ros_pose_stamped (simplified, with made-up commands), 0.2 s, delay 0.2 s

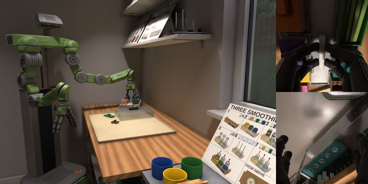R 400 -228 38, 0 0 -100, 0 100 0, 126, tips 18 -74 147, 18 74 147, -18 74 147, -18 -74 147. L 417 626 81, 3 1 -100, 93 36 3, 5, tips 18 10 145, 18 -11 146, -18 -11 146, -18 10 146. Base. Camera 1421 -1184 480, -45 88 -16, 89 45 -1
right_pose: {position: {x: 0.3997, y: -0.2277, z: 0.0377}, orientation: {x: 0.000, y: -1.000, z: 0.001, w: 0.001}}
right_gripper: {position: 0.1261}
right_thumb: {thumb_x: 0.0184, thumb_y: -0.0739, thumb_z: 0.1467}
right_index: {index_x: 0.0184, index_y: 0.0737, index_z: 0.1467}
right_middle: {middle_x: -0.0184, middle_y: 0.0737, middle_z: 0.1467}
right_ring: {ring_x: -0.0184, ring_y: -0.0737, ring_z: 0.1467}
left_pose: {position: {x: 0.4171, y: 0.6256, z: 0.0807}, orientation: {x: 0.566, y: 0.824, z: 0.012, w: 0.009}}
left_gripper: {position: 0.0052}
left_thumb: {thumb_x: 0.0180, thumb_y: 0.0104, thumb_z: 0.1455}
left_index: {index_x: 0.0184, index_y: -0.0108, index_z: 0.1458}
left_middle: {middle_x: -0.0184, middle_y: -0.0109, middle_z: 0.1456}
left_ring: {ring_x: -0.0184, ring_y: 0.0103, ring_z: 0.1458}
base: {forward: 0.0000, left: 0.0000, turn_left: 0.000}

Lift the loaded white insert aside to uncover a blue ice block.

right_pose: {position: {x: 0.3995, y: -0.2283, z: 0.0375}, orientation: {x: 0.000, y: -1.000, z: 0.000, w: 0.001}}
right_thumb: {thumb_x: 0.0184, thumb_y: -0.0738, thumb_z: 0.1467}
right_index: {index_x: 0.0184, index_y: 0.0736, index_z: 0.1467}
right_middle: {middle_x: -0.0184, middle_y: 0.0736, middle_z: 0.1467}
right_ring: {ring_x: -0.0184, ring_y: -0.0736, ring_z: 0.1467}
left_pose: {position: {x: 0.4179, y: 0.6254, z: 0.1022}, orientation: {x: 0.566, y: 0.824, z: 0.012, w: 0.009}}
left_gripper: {position: 0.0000}
left_thumb: {thumb_x: 0.0180, thumb_y: -0.0164, thumb_z: 0.1295}
left_index: {index_x: 0.0184, index_y: 0.0283, index_z: 0.1188}
left_middle: {middle_x: -0.0184, middle_y: 0.0266, middle_z: 0.1201}
left_ring: {ring_x: -0.0184, ring_y: -0.0279, ring_z: 0.1194}
base: {forward: 0.0001, left: -0.0002, turn_left: 0.000}
